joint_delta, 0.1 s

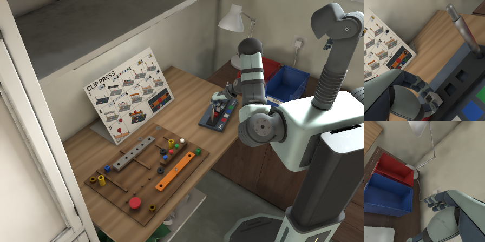R joints 171 67 44 118 79 -12 -45, 428 -350 317, 0 0 -100, 100 0 0, 81, tips 13 -10 103, 18 89 104, 3 90 105, -11 90 102. L joints 126 -13 24 104 47 -2 59, 512 146 58, 1 0 -100, -69 -73 -1, 13, tips 13 -25 104, 20 -51 105, 6 -51 106, -8 -37 47. Torso joints 755. Base. Camera -575 667 1091, 69 -21 -69, -30 -95 0

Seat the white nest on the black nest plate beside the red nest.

L494500496501495511495487t502484494i498509497m499508497r500500500 B500500500
